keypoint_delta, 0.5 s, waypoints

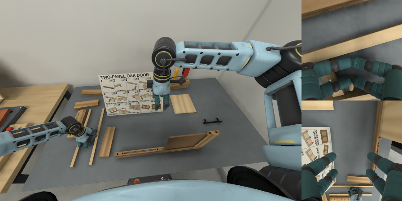R 39 360 286, 0 100 0, 11 0 -99, 56, tips 19 -36 131, 19 36 131, -19 36 131, -19 -36 131. L -390 676 212, -1 100 0, -21 0 -98, 0, tips 19 6 108, 19 -7 108, -19 -8 108, -19 9 108. Base. Camera 667, 0 78 63, 100 0 0

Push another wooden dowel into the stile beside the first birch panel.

R500500500499500505500500496t500500500i500500500m500500500r500500500 L500490500500499501500499501t500499500i500504498m500504498r500495498 B500500500
